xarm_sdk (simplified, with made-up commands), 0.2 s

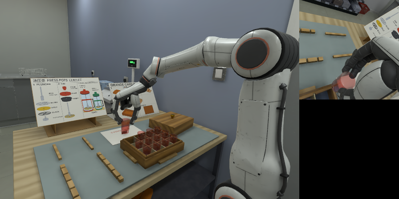R 581 13 1009, 1 0 -100, 72 69 1, 35, tips 21 38 177, 34 94 178, 9 94 178, -14 61 80, -31 59 72. Base. Camera 4 405 1278, 71 -66 -23, -67 -74 6
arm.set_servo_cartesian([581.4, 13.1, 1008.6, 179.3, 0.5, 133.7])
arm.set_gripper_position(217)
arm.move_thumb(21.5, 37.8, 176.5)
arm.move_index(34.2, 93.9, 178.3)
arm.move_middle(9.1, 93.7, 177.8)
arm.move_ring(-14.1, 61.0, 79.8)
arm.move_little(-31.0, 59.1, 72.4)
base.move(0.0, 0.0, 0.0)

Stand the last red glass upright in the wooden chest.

arm.set_servo_cartesian([559.5, -8.9, 1007.2, 180.2, 0.1, 133.8])
arm.set_gripper_position(124)
arm.move_thumb(22.5, 49.5, 174.2)
arm.move_index(33.2, 87.0, 176.8)
arm.move_middle(8.9, 89.3, 175.6)
arm.move_ring(-14.3, 61.4, 79.4)
arm.move_little(-30.1, 58.4, 72.4)
base.move(0.0, -0.2, 0.0)
